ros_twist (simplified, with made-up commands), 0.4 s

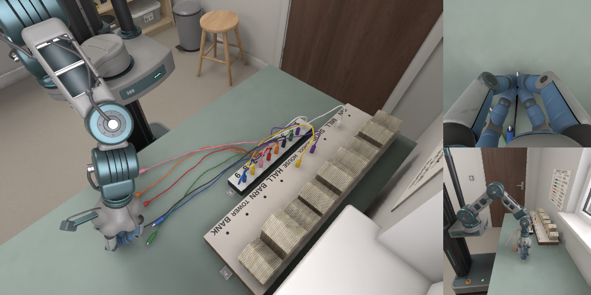R 496 -311 773, -5 -34 -94, -60 76 -24, 4, tips 0 -10 159, 11 0 159, 0 13 159, -12 0 160. Camera 841 -270 1404, -43 41 -80, 74 68 -5

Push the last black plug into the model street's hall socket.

twist: {linear: {x: 0.000, y: -0.001, z: 0.048}, angular: {x: 0.00, y: 0.00, z: 0.00}}
gripper: {position: 0.000}
thumb: {thumb_x: 0.000, thumb_y: -0.003, thumb_z: -0.001}
index: {index_x: 0.003, index_y: 0.000, index_z: -0.001}
middle: {middle_x: 0.000, middle_y: 0.000, middle_z: 0.000}
ring: {ring_x: 0.000, ring_y: 0.000, ring_z: 0.000}
